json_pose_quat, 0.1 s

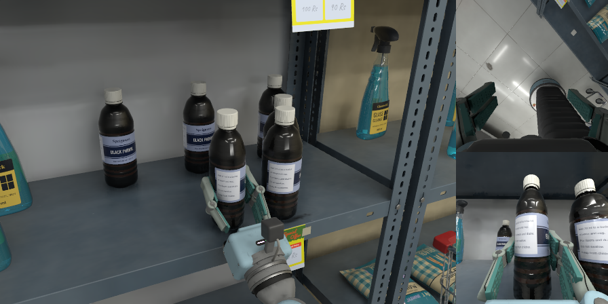R 512 -483 76, 62 -62 48, -71 -70 0, 53. L 553 211 4, 0 0 -100, 0 -100 0, 120. Camera 319 59 372, 31 -87 -38, -94 -34 1
{"right": {"position": [0.512, -0.483, 0.076], "rotation": [0.332, 0.470, -0.194, 0.794], "gripper": 0.053}, "left": {"position": [0.553, 0.211, 0.004], "rotation": [0.001, -1.000, 0.000, 0.000], "gripper": 0.120}}

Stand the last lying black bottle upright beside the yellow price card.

{"right": {"position": [0.512, -0.484, 0.069], "rotation": [0.332, 0.470, -0.193, 0.795], "gripper": 0.036}, "left": {"position": [0.552, 0.212, 0.005]}}
